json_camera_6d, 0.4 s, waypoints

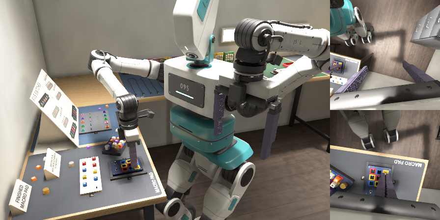R -122 211 1081, 5 91 41, 28 38 -88, 3. L 186 77 680, 1 90 43, 65 32 -69, 128. Base. Camera 1492, -1 -90 -43
{"right": {"position": [-0.122, 0.211, 1.081], "rotation": [0.960, -0.159, 0.231, 0.276, 0.382, -0.882], "gripper": 0.003}, "left": {"position": [0.186, 0.077, 0.680], "rotation": [0.763, -0.287, 0.580, 0.647, 0.324, -0.690], "gripper": 0.128}, "base": [0.000, 0.000, 0.000]}

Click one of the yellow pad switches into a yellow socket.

{"right": {"position": [-0.119, 0.224, 1.086], "rotation": [0.961, -0.126, 0.246, 0.276, 0.410, -0.869], "gripper": 0.000}, "left": {"position": [0.186, 0.077, 0.680], "rotation": [0.762, -0.288, 0.580, 0.647, 0.324, -0.690], "gripper": 0.128}, "base": [0.000, 0.000, 0.000]}
